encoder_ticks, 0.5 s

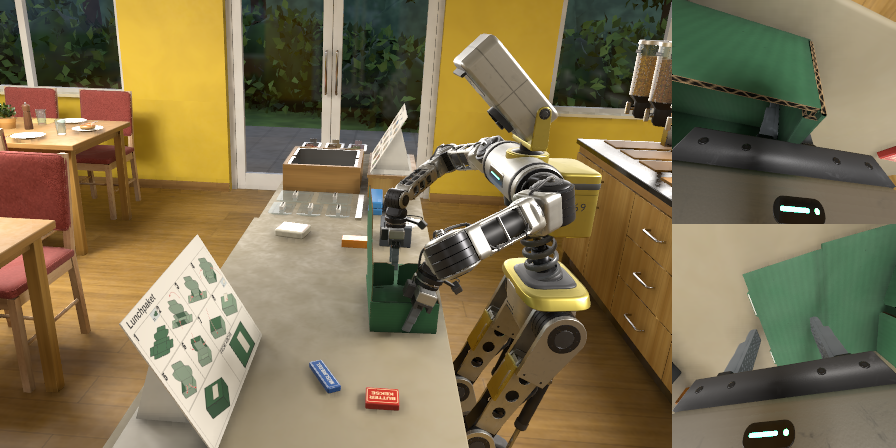R joints 42 72 -70 121 67 -71 51, 318 -282 21, 0 9 -100, 4 100 9, 70. L joints 79 35 -119 129 39 -74 107, 326 114 23, 33 -1 -94, 1 100 -1, 14. Torso joints 416. Base. Camera 540 1403 762, -2 -94 -34, -100 1 3
2522,2868,1248,3425,2813,1241,2628,70,2942,2451,691,3515,2487,1206,3269,14,416,0,0,2048

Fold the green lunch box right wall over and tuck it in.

2527,2837,1237,3422,2792,1231,2655,70,2933,2448,684,3508,2466,1205,3276,14,415,0,0,2048
